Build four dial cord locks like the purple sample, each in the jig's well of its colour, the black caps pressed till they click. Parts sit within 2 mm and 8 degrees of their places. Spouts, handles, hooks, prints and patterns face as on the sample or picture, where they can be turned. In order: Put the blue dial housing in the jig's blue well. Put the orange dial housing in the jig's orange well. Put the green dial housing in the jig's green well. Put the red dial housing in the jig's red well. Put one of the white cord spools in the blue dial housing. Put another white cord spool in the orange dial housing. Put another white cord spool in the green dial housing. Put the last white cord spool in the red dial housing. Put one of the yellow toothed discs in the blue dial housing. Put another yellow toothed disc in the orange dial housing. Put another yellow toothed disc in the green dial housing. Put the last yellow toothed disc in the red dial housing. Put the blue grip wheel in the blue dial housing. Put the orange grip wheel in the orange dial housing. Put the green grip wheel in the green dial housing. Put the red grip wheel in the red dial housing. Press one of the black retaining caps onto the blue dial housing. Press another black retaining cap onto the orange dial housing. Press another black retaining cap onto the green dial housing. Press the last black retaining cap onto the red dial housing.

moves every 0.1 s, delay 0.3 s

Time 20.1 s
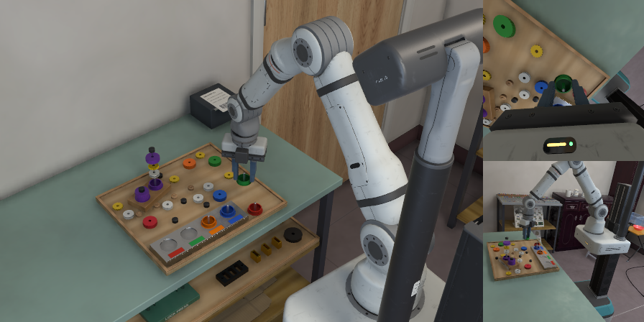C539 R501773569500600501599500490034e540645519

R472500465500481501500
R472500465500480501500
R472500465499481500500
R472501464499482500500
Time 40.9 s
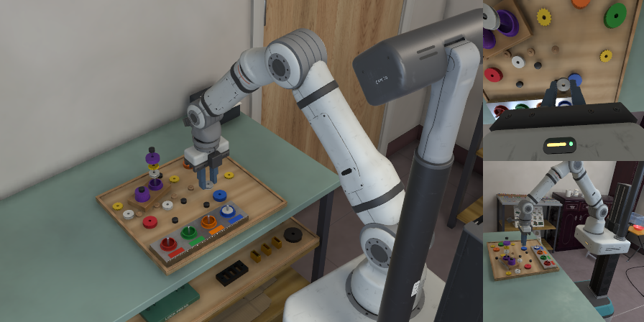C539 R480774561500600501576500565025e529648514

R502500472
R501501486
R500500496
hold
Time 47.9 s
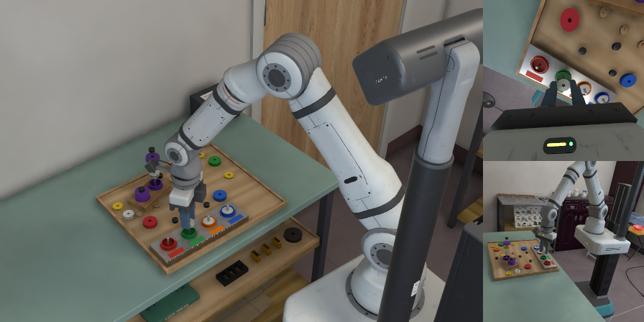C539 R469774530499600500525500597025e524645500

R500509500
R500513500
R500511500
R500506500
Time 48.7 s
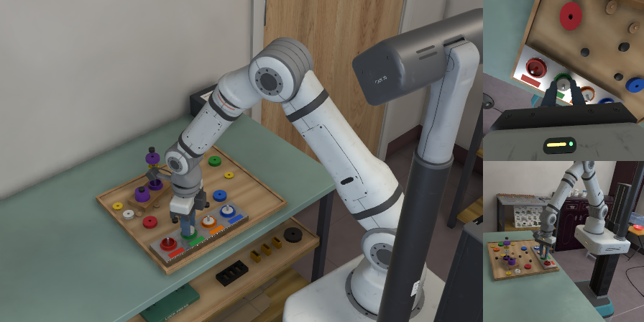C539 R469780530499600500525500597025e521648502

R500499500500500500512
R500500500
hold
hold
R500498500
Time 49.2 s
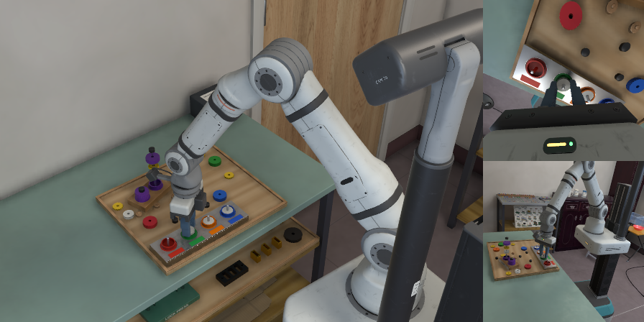C539 R469780530499600500525500597026e521648502

R495493502500499500500
R488488506500496500500
R476490512500491500500
R465494517500486500500
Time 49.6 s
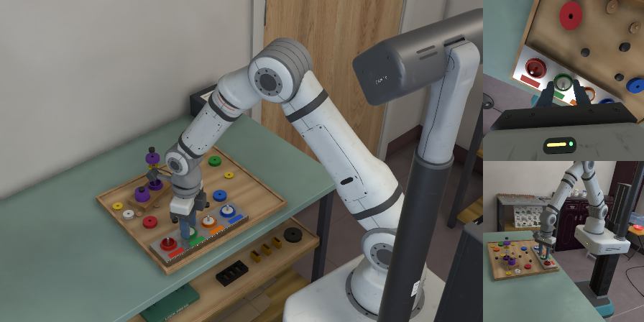C539 R469780530499600500525500597037e521648502

R459498520500483500500
R459500520501483500500
R460500520501483500500
R459501519500483500500
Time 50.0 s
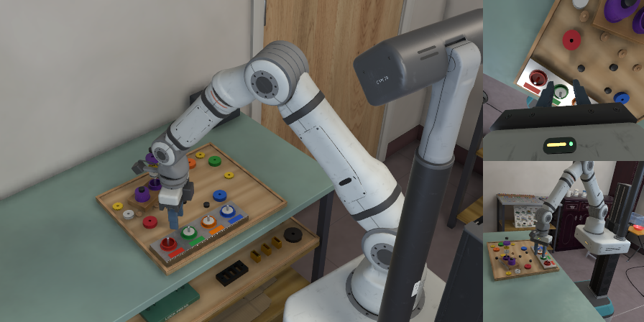C539 R457776536499600500509500600037e515654504

R460503520500483500500
R462506519500484501500
R471509514500487501500
R482511508500490501500
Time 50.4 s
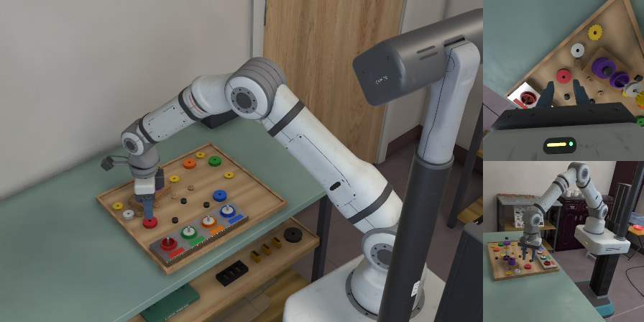C539 R439776544500600500483500598037e506667509

R492508503
hold
R500499500501500500500
hold
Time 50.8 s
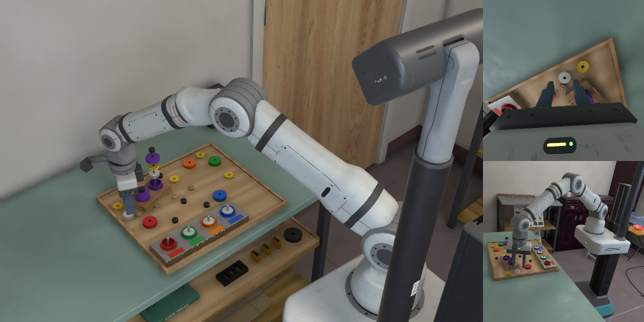C539 R428780549500600500465500594037e501677511

hold
R501507500
R501513500
R500514500
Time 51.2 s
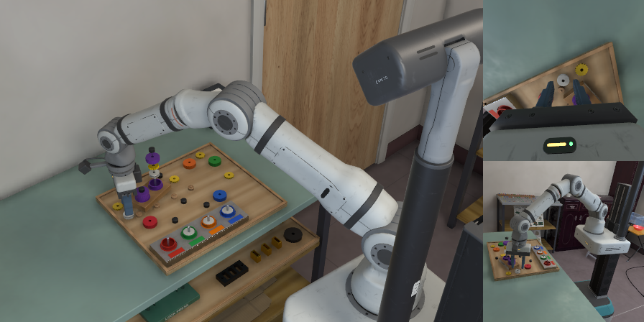C539 R428781549500600501465499594037e501677511

R500509500
R500504500
R500501500
hold
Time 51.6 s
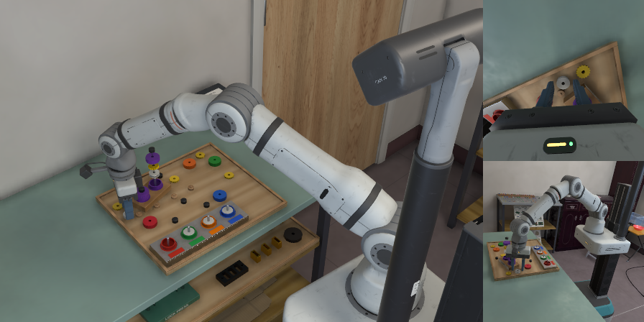C539 R428786549500600501465499594037e500680512

R501500500500500500484
hold
R500499500
hold
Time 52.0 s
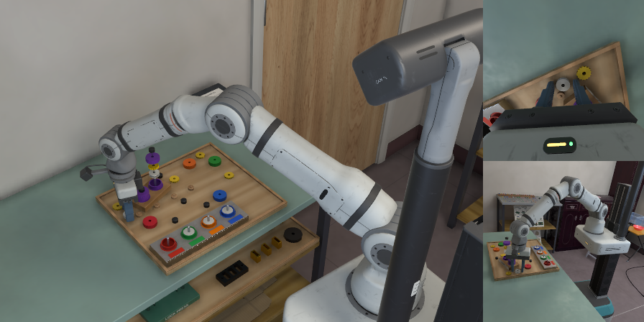C539 R428786549500600501465499594037e499680512

hold
hold
R500498500
R501489499500501500500
R503479497500503500500
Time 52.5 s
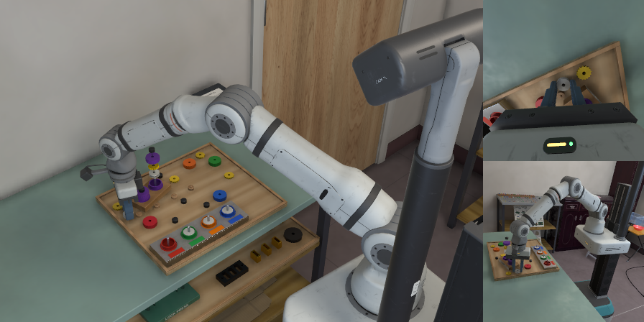C539 R428786550500600501465499594026e500680512

R512474488500509500500
R521475479500515500500
R527482472500517500500
R529490469499517500500
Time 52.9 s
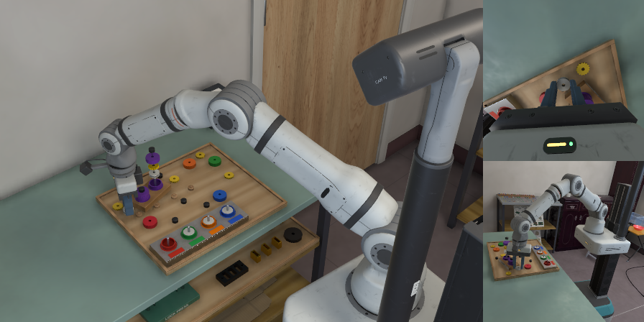C539 R430779547499600501471499596026e502673510

R531496469499517500500
R531499468500517499500
R531500468500517499500
R530500470499516500500
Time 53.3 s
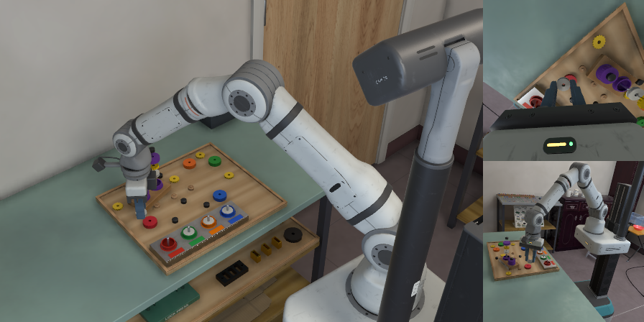C539 R443774535499600500497500600026e510658503

R525499476499513500500
R517499482500510500500
R508500490
hold
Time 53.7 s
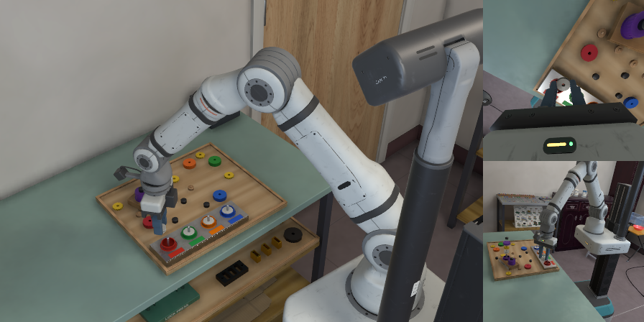C539 R455773522499600500520500598026e517649496

hold
hold
R501501500
R501503500
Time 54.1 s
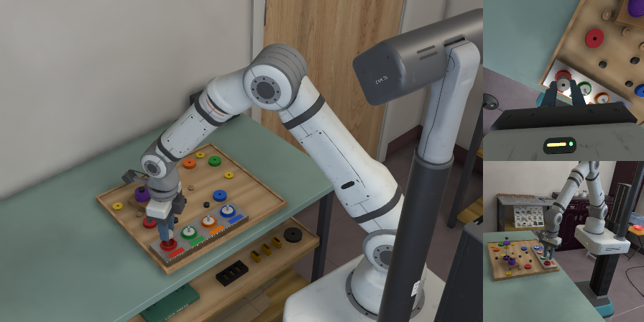C539 R457774520499600501525500597026e518648495

R501505500
R500506500
R500509500
R500513500
R500512500
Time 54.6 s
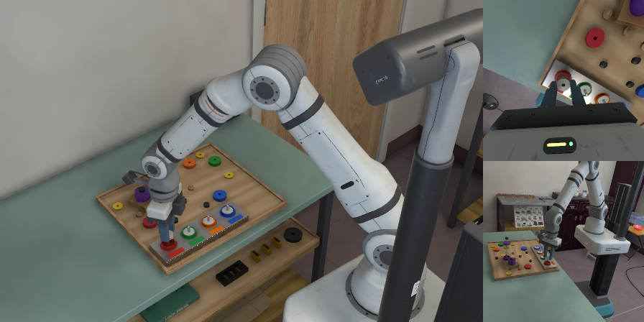C539 R458775520499600501525500597026e517649495

R500507500
hold
hold
hold
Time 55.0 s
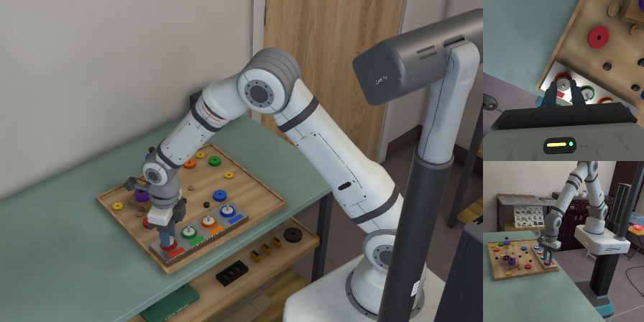C539 R458780520499600500525500597026e515651496

R501500500500500500513
hold
R500500500
hold
hold
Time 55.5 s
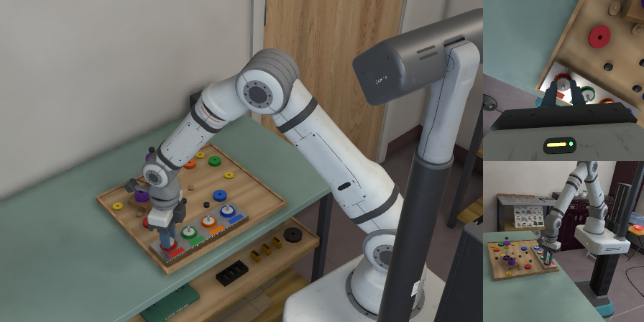C539 R458780520499600501525500597030e515651496

hold
R501494502500502500500
R503483506500504500500
R509479517500508500500
R516483531500514500500
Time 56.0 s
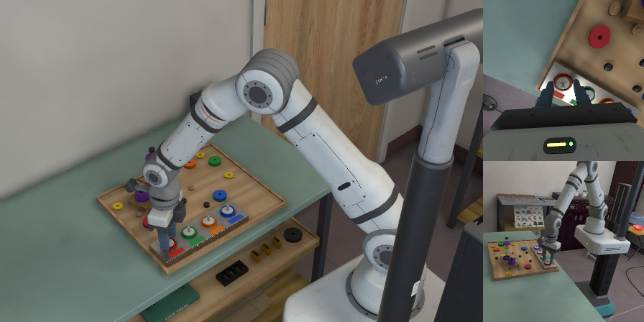C539 R458780520499600500525500597039e515651496

R520491541499518500500
R522496544500519500500
R522498544500519499500
R522499544500519500500
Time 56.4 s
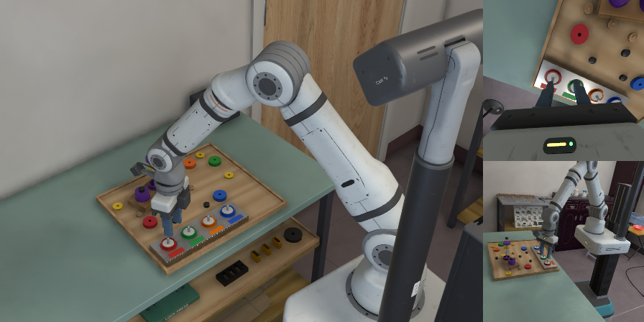C539 R463773530499600500540500592039e522647501

R522500545500519500500
R522500544500519500500
R521500544501518500500
R522500544501518499500
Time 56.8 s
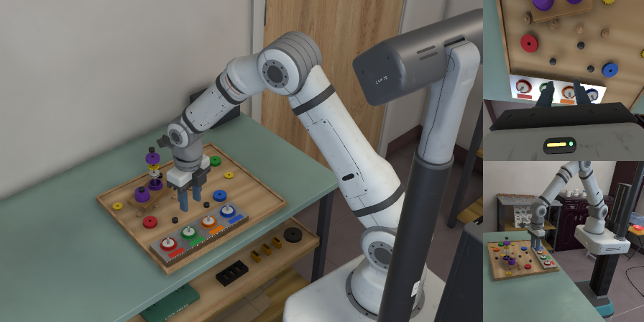C539 R472772549499600500565501576039e527648511

R522500544500519499500
R522501544500519500500
R521505544501519500500
R521511542501519500500
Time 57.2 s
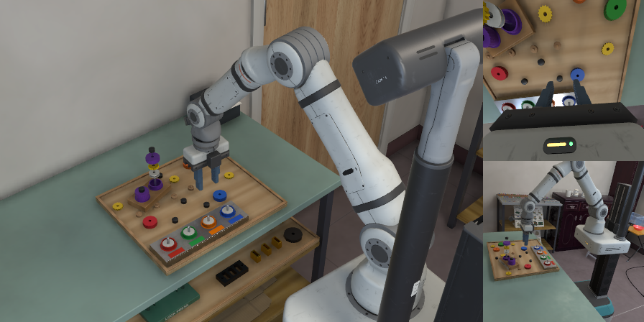C539 R482772569500600500584500555039e531651521

R516517534500517500500
R510521520500513500500
R505518509501508500500
R501508502501504500500
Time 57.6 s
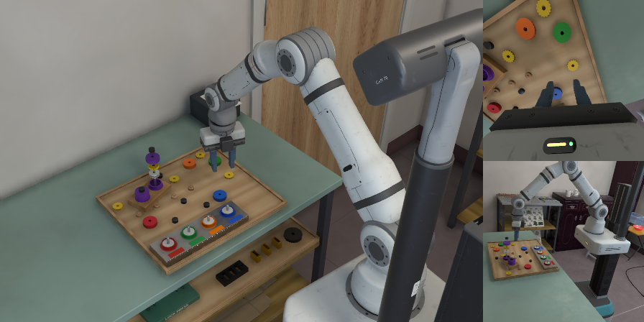C539 R491776588499600500596500528039e534658531

R500501500
hold
hold
R500507500
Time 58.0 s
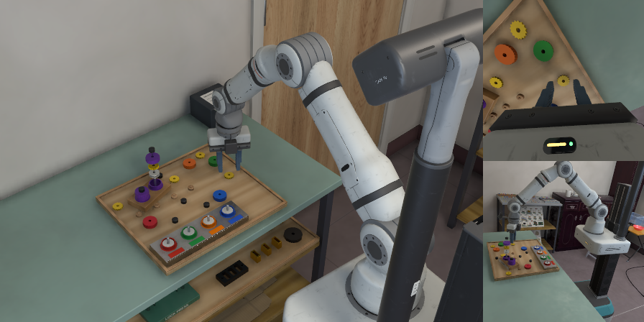C539 R493781591499600500598500518039e534661534

R500513499
R500513500
R500509500
R500504500
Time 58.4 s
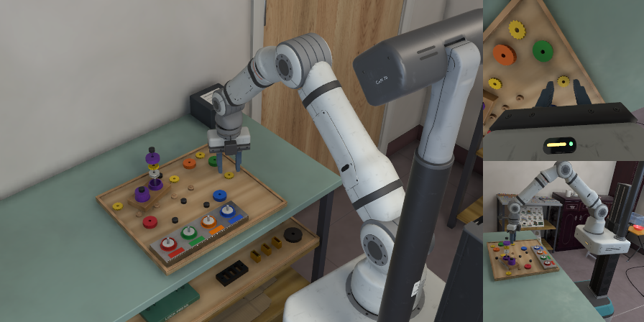C539 R493784591499600501598500518039e533663535

hold
R500500499500499500482
hold
R500499500500500500500
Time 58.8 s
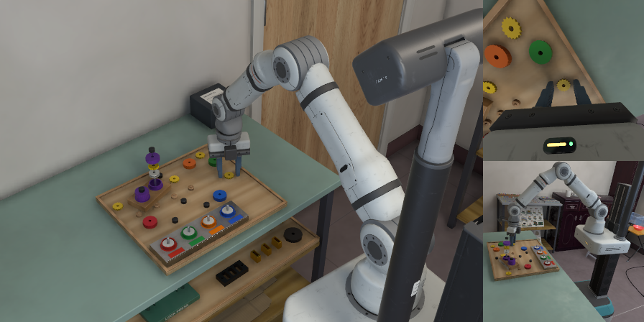C539 R493787591499600501598500518039e533664536

hold
hold
hold
R500498500
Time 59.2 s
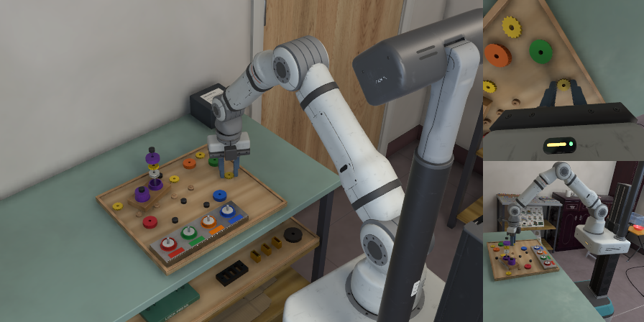C539 R493787591500600501598500519026e533664536

R501489499500501500493
R501479495500504500504
R500474483500509500500
R500476471500514500500
R500483462500517500500
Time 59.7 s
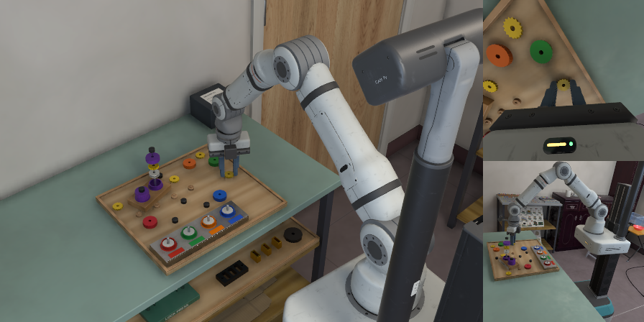C539 R493784591499600501599500517026e534661534

R500490458499517500500
R500496457499517500500
R500499456500517500500
R500499456500517500500
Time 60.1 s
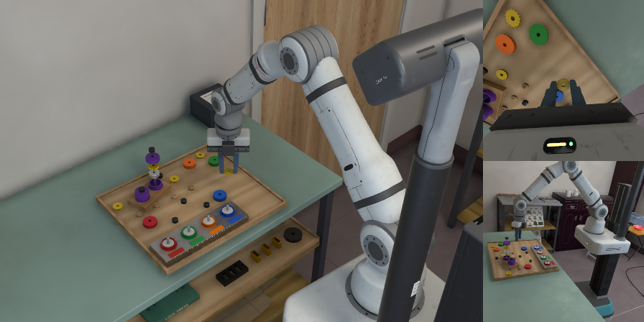C539 R493775578499600501600501496026e536651523

R500499458499517500500
R501500466499514500500
R501501476500509500500
R500500488500505500500
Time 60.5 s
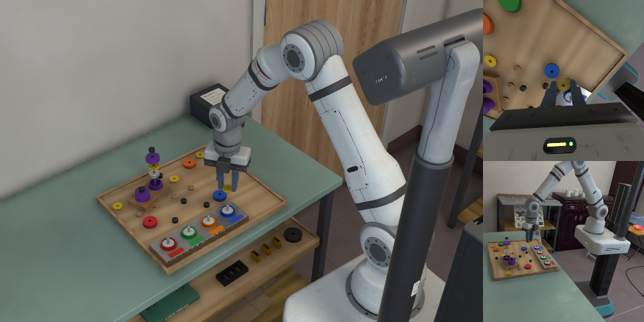C539 R493774558499600501595501470026e536644514

hold
R500500500
hold
hold
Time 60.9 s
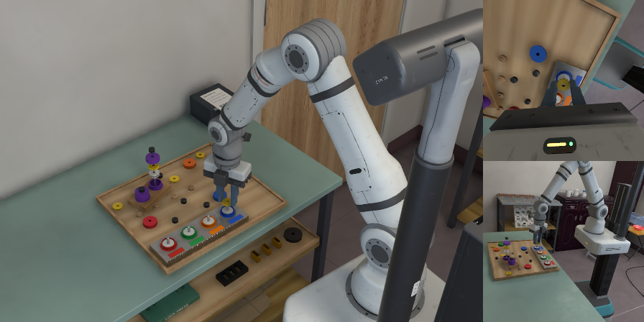C539 R493774550500600501591501458026e536642510

R500501500
R500503500
R500505500
R500505500
R500508500
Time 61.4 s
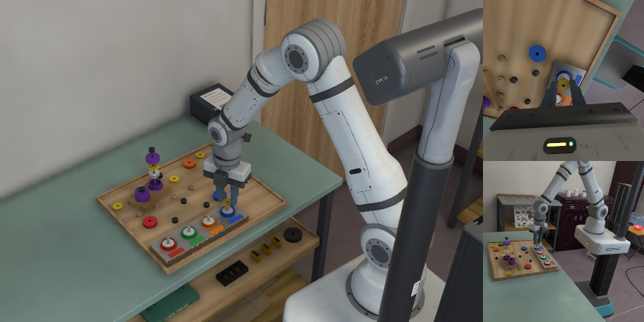C539 R493775550500600501591501459026e535643511

R500510500
R500509500
R500506500
R500503500
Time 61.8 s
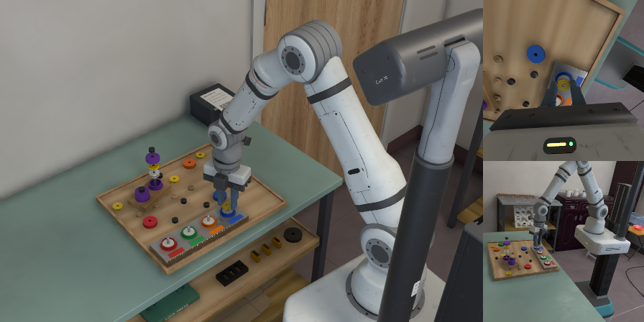C539 R493778550500600501591501459026e534644512

hold
hold
R500500500500500500512
hold
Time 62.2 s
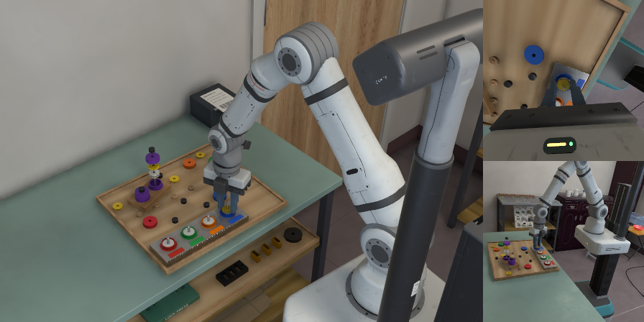C539 R493780550500600501591501459026e533645513

hold
hold
hold
hold
R500498500
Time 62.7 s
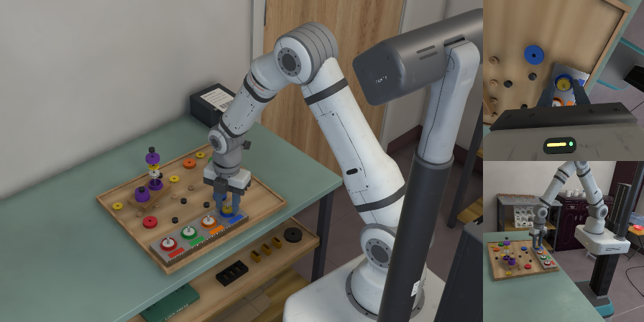C539 R493780550500600501591501459038e533646513

R498489502500502500500
R493480507500504500500
R483481517500510500500
R473487526500515500500
R467494531500517500500
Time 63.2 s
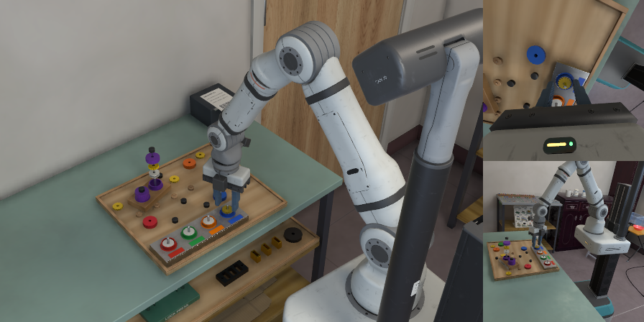C539 R491776551499600501590501456038e534644512

R467497532500518500500
R467499532500518500500
R467500532500518500500
R467501532500518501500
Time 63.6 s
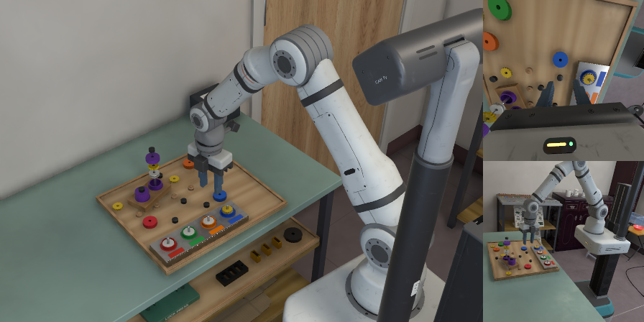C539 R478772564500600500576500435038e529650517

R467503532500518501500
R468509531501518500500
R471516528501517500500
R480520518500513501500
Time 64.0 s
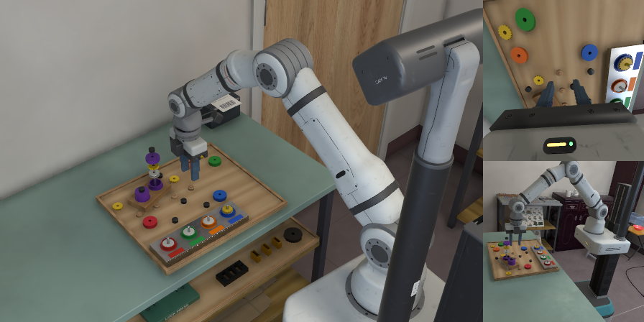C539 R464772578500600500555500417038e521663525

R490519509500510501500
R497511503
R499504501
R500500500501500500500
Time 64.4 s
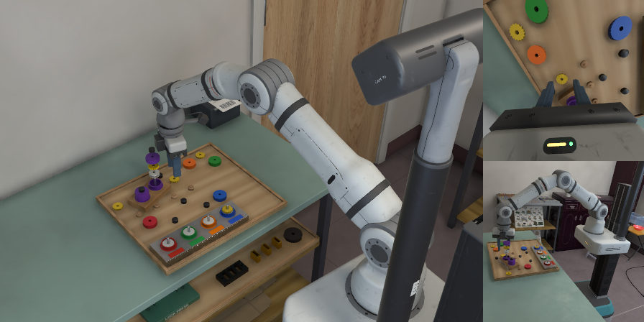C539 R455780586500600500536500407038e515677531

hold
hold
R501506500
R501513500
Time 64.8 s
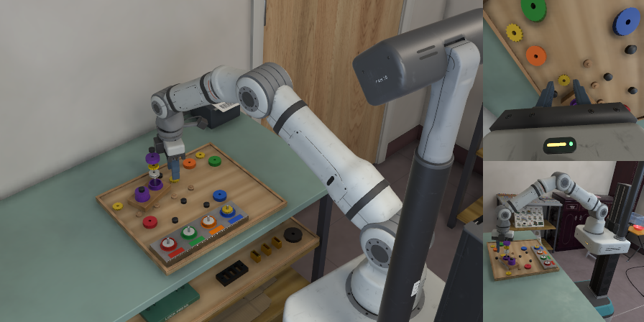C539 R454781586500600501535501406038e514677531

R500514500
R500509500
R500504500
hold
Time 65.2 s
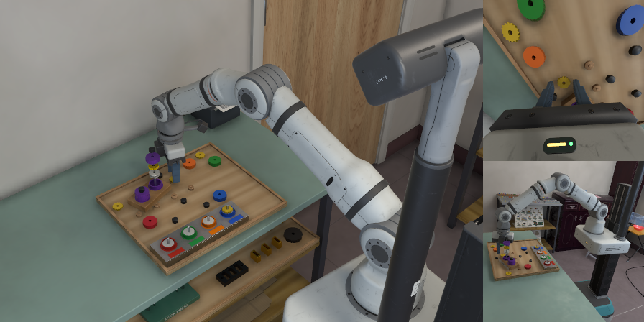C539 R455786586500600501535501406038e514680531

hold
R500499499500500500483
hold
hold
hold
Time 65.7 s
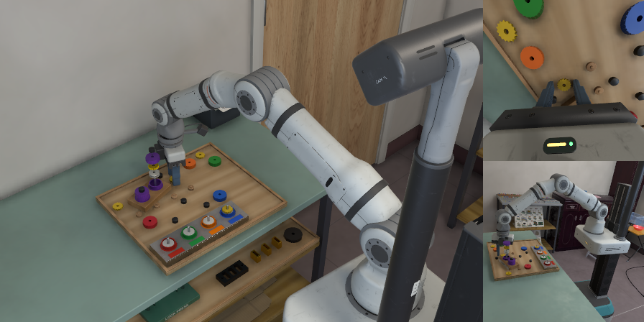C539 R454787586500600501535501406038e513680532

hold
hold
R500498500500500500492
R500488500
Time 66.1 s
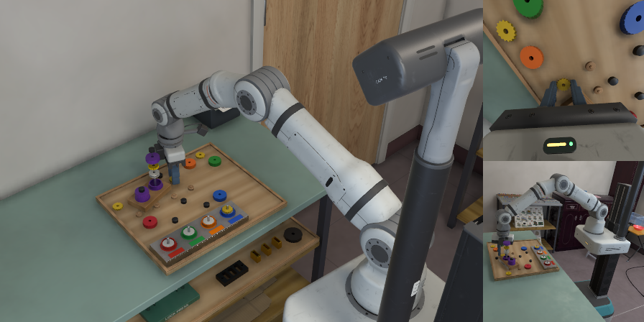C539 R454787586500600501535501406027e513680531

R501475499500498500500
R505464492500494500500
R510461483500491500500
R517473470500490500500
R523489459499490500500
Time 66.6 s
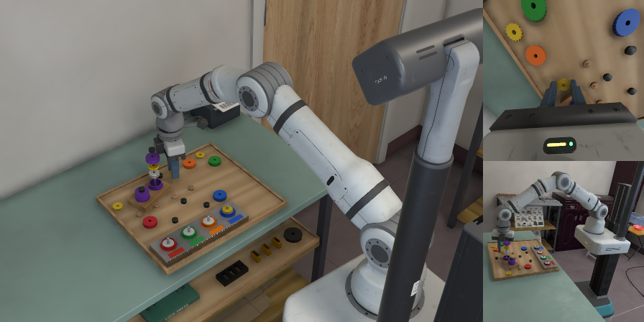C539 R455777585500600501539501408027e516674529

R526498454499490500500
R526499454500490500500
R526500454500490499500
R526500454499490499500
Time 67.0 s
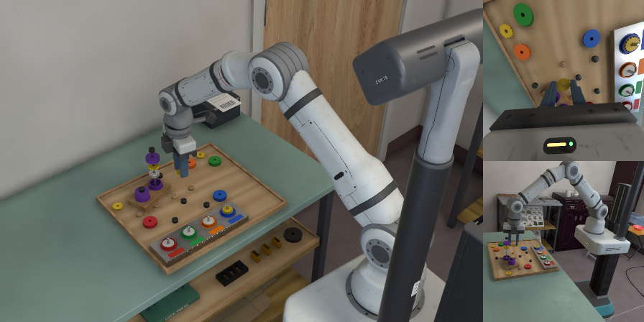C539 R464770569499600501553501415027e522657519

R526501455499490500500
R524502458500491500500
R518507468500493499500
R510512481499495499500
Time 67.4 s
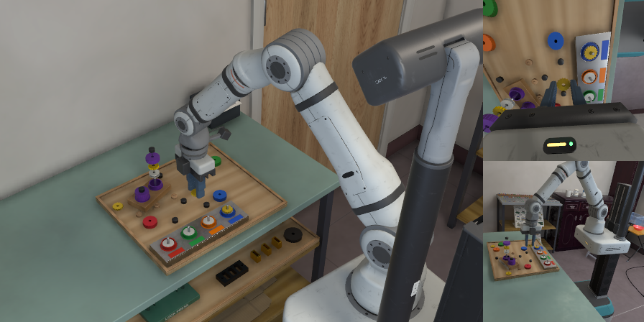C539 R476770549499600501565501424027e529646509

R504510493499497500500
R502503498
hold
hold
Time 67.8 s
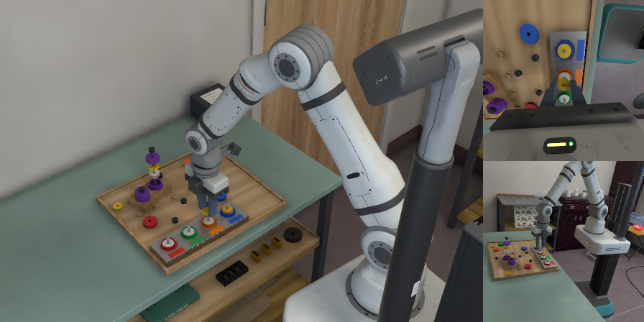C539 R481774540500600500571500430027e530643505

hold
hold
R500502500
R499505501
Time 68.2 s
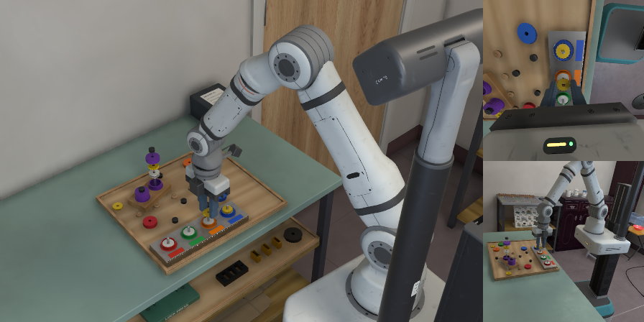C539 R481774540499600500571501430027e530643505

R499505501
R500505500
R501507500
R500511500
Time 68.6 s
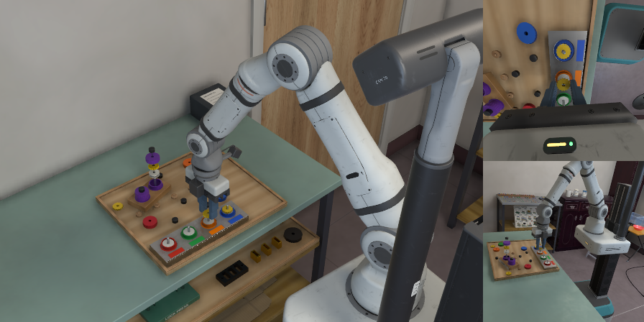C539 R481776540499600500571501430027e529644506

R500510500
R500506500
hold
R500501500
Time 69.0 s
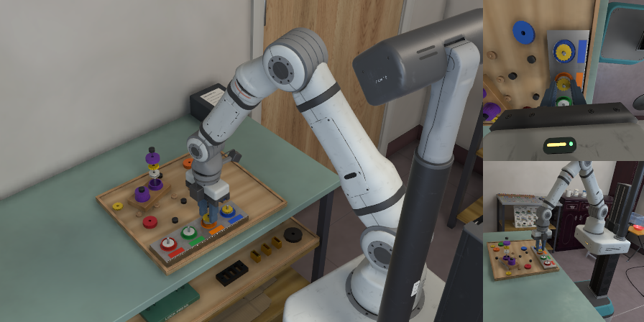C539 R481780540499600500571500430027e527646507

hold
hold
hold
R500500500500500500510
